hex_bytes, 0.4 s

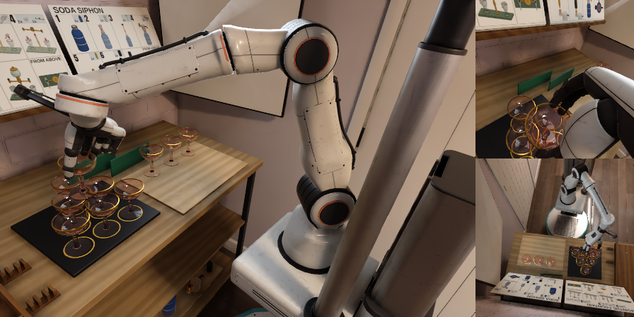R -366 436 663, -35 94 2, 4 0 100, 79, tips 21 15 177, 33 117 178, 9 114 178, -14 60 80, -31 59 72. Base. Camera 699, 6 50 87, 99 -11 0

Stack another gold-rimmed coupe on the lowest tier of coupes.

80F7948AD800800800882800800800800800800800800800800800800800800800800800800
